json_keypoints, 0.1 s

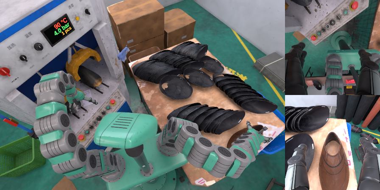R -120 -762 943, 20 -76 -62, -97 -26 0, 126, tips 0 -75 146, 12 74 147, -12 74 147. L 362 218 1207, 0 0 -100, -7 -100 0, 126, tips 0 75 145, 12 -74 147, -12 -74 147. Camera -237 -35 2011, 54 -11 -83, -35 -93 -11
{"right": {"points": [-143.8, -671.2, 1017.7, -49.2, -743.2, 943.0, -190.3, -780.9, 943.3], "thumb": [0.0, -75.5, 146.0], "index": [11.5, 73.6, 146.8], "middle": [-11.5, 73.8, 146.8]}, "left": {"points": [361.2, 218.2, 1327.4, 356.1, 145.5, 1207.3, 366.9, 291.2, 1207.5], "thumb": [0.0, 75.1, 145.4], "index": [11.5, -74.1, 146.5], "middle": [-11.5, -74.1, 146.5]}}

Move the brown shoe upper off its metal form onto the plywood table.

{"right": {"points": [-143.3, -671.0, 1050.7, -49.4, -738.9, 971.2, -190.5, -776.6, 971.0], "thumb": [0.0, -75.9, 145.6], "index": [11.5, 73.5, 147.0], "middle": [-11.5, 74.2, 146.7]}, "left": {"points": [361.3, 218.5, 1327.4, 356.1, 145.6, 1207.4, 366.9, 291.3, 1207.4]}}
